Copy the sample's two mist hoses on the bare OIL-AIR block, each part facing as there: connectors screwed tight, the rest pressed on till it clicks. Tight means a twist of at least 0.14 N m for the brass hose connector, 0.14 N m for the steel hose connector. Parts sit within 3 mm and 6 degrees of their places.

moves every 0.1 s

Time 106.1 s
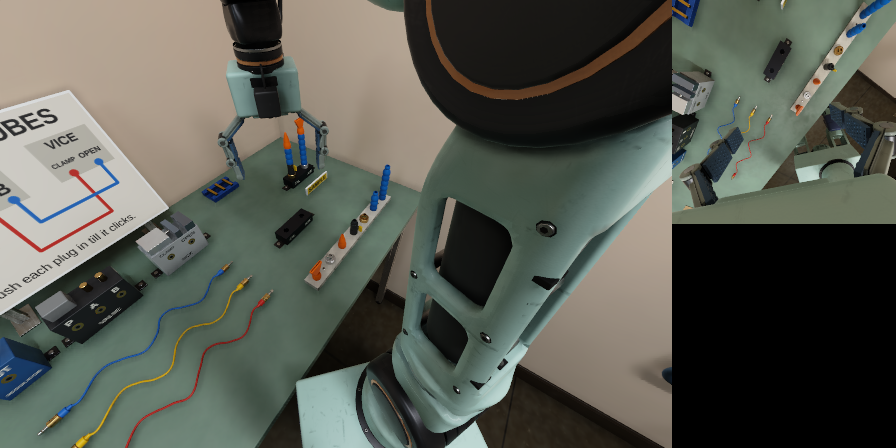C548 R472575355501600501597499523138e518500279

hold
B500499503
B499495510
B498489521
B498484532
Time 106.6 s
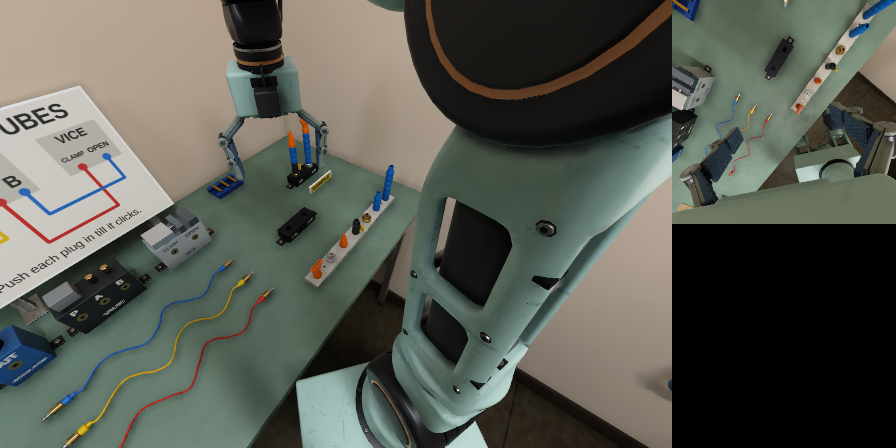C548 R472575355501600501597499522138e517500279

B497479541
B497475549
B496471557
B496468563
B496465567
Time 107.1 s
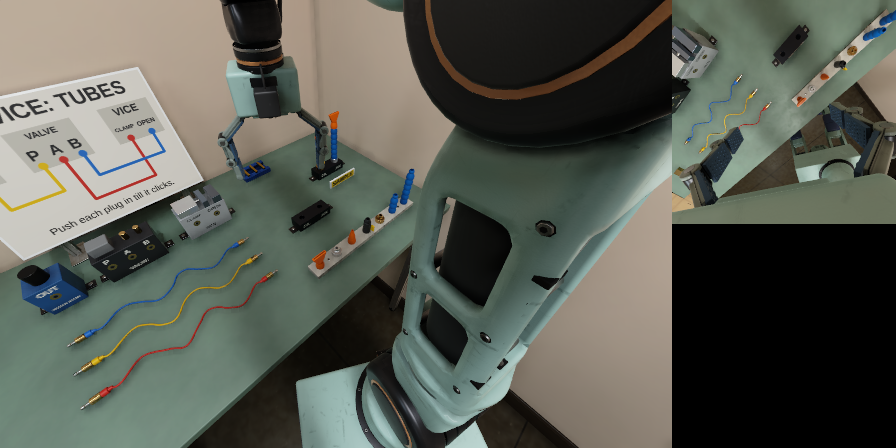C548 R472575355501600501597499523138e516500280

B496464570
B496463573
B496463573
B496464571
B496465568
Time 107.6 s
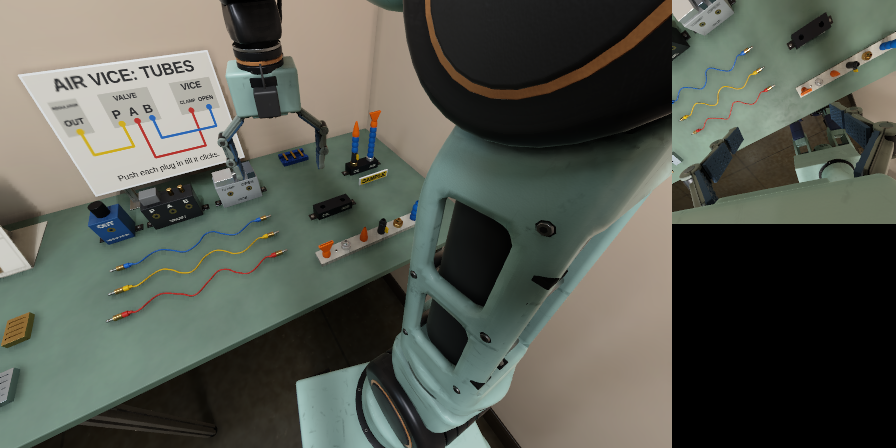C548 R472575355501600501597499523138e516500280

B497468564
B497471558
B497474551
B497478543
B497483533
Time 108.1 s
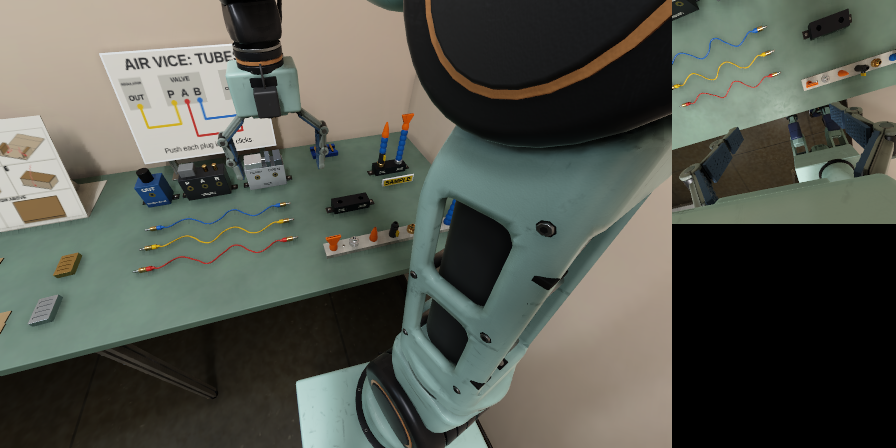C548 R472575355501600501597499523138e517501279

B498489523
B499494513
hold
hold
hold
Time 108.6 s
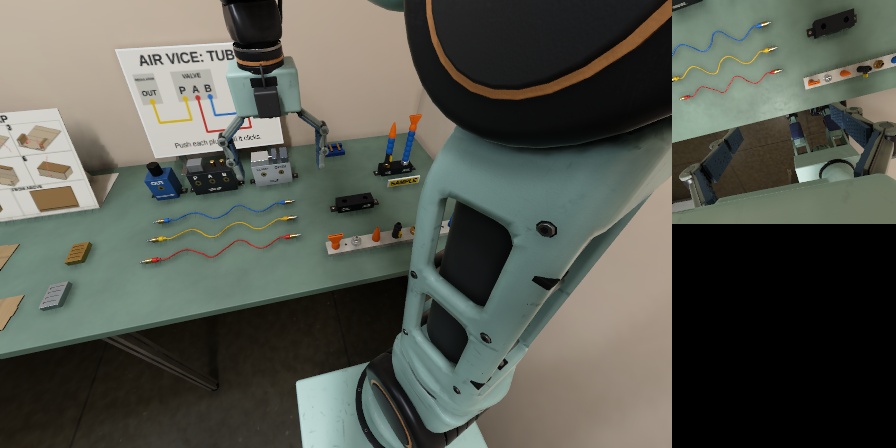C548 R472575355501600501597499523138e518500279

hold
R511502503500494500460
R524505506499487501460
R535514509499482501460
R540523511500479500460
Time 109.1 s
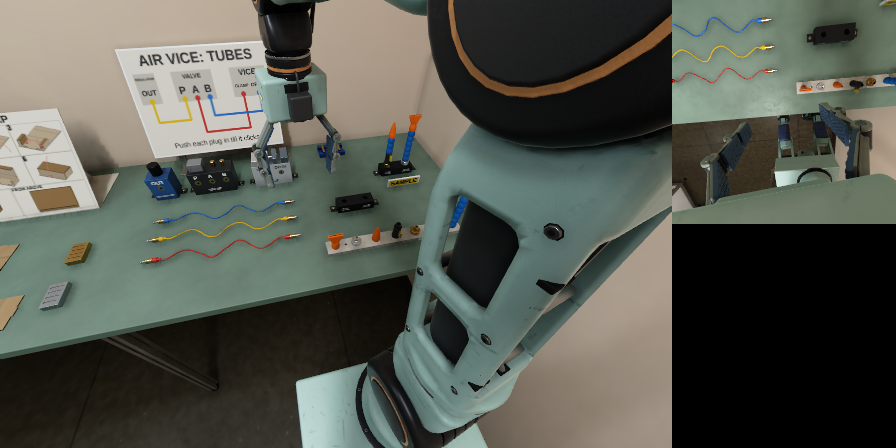C548 R483580358500600500591500542106e519500278

R542527511501477500460
R542528511501477500460
R543528511501478500460
R543529511500478499468
R542529511500477499500
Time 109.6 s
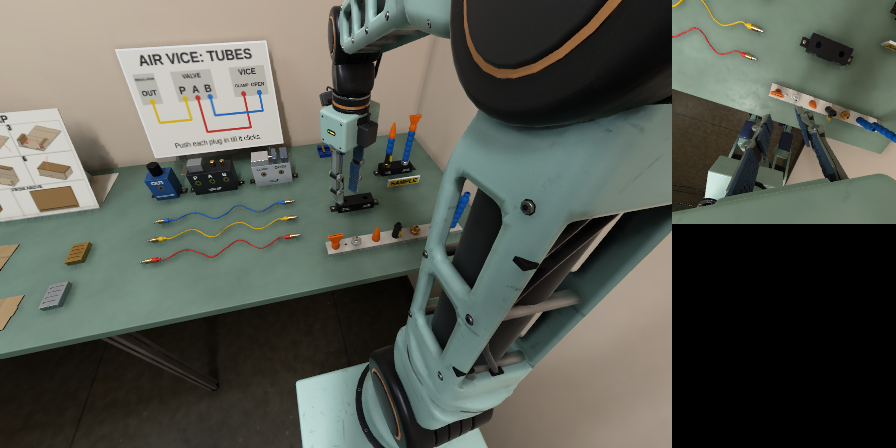C548 R506595364500600499565501576038e521500280

R541529511501477500500
R542529511501477500500
R542528510501477499500
R542529511501477499500
R542529511501478500500
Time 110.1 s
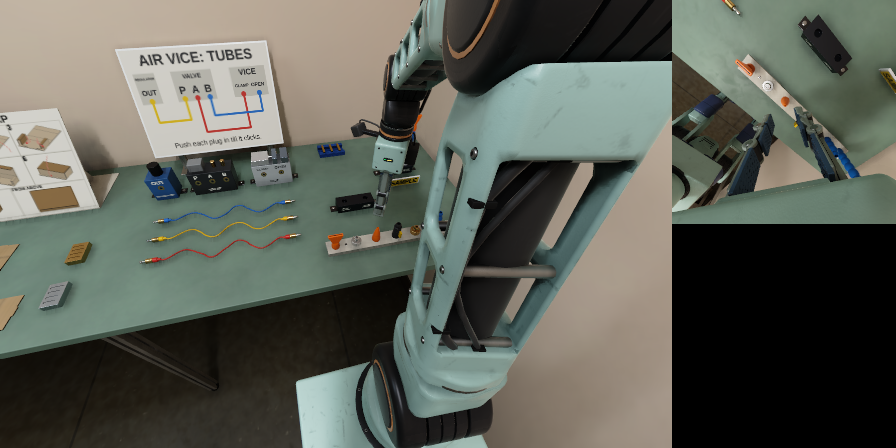C548 R527610369500600499531501595038e523502289

R543529512501478500500
R542528511501477499500
R542528511501477499500
R541528511501478499500
R534524509501481499500
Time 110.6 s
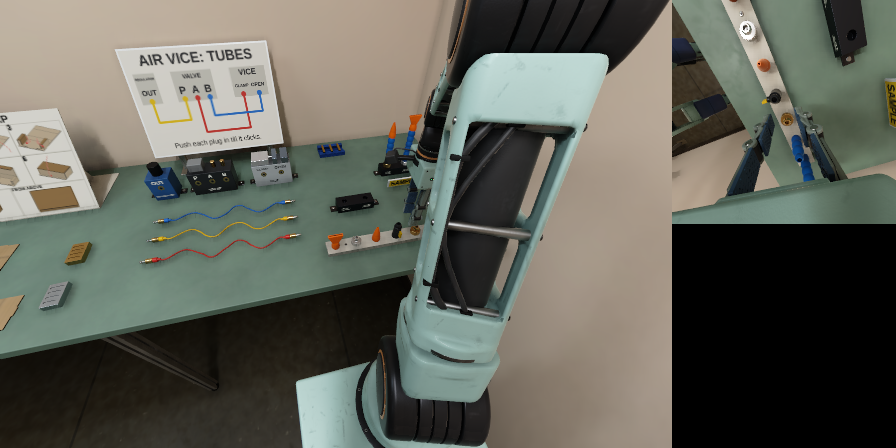C548 R552627375500600499486501599038e528507304

R525517507501486499500
R513508504501492499500
R504503501
R500500500
hold
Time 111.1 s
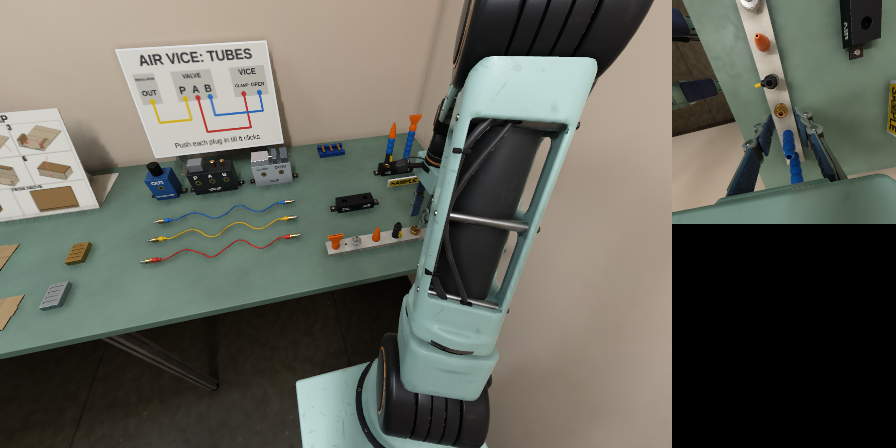C548 R557630377500600500476500597038e531509309

R500501500
R500512497
R500524495
R500525496
R500519499
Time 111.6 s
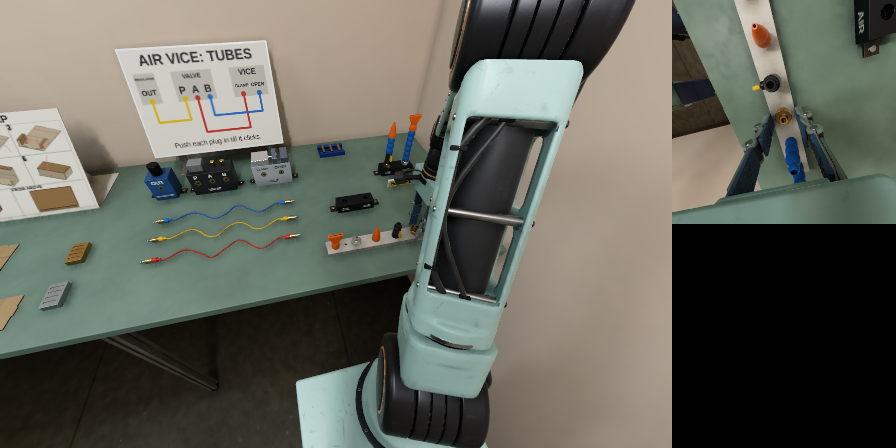C548 R557639375500600500476500597038e532511312

R500510499
hold
hold
R500499500500500500462
hold
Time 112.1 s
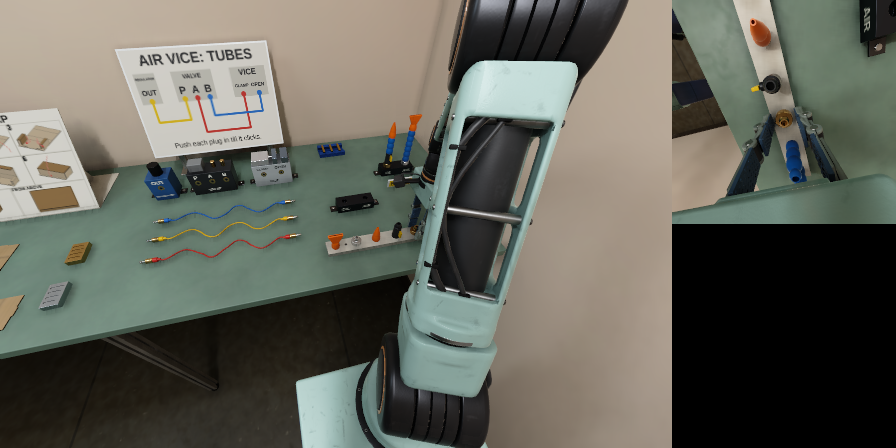C548 R557641375500600500476500597038e533512313

hold
hold
hold
hold
hold
hold
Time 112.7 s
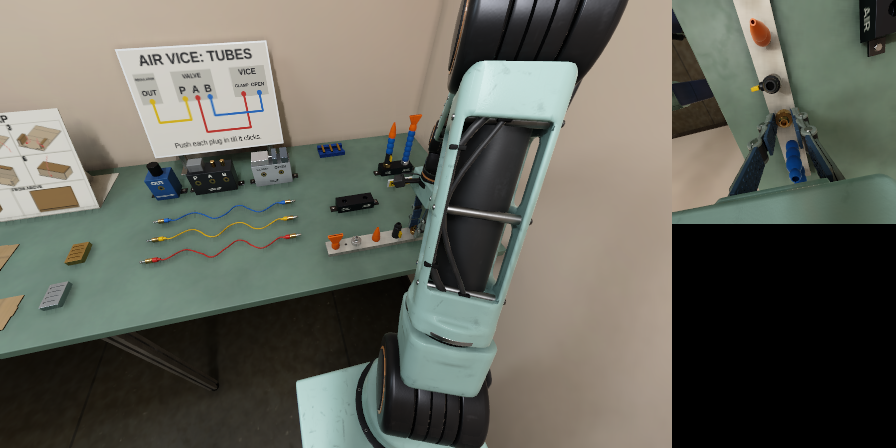C548 R557640375500600500476500597026e533512313

R500486501
R498472502500499500500
R489464506500494500500
R479467512500488500500
R472479517500484500500
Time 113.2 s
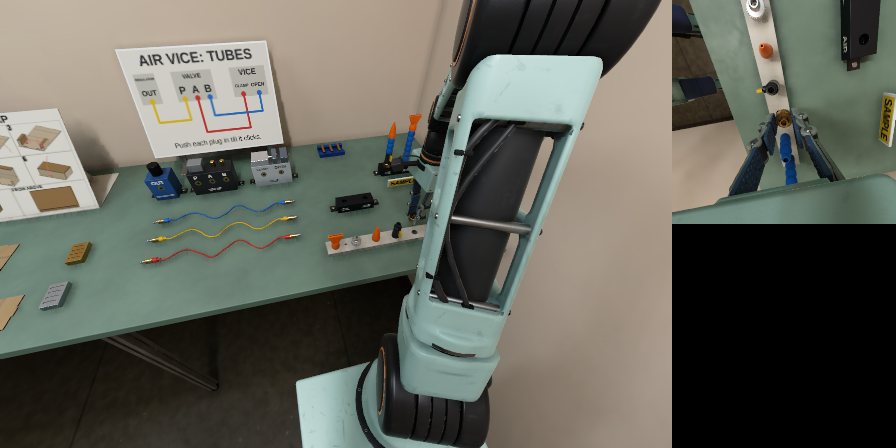C548 R552627378501600501468500595026e530508307

R469493519499482501500
R467500520499481501500
R467501520500481500500
R468501519501482500500
R468500519501482500500
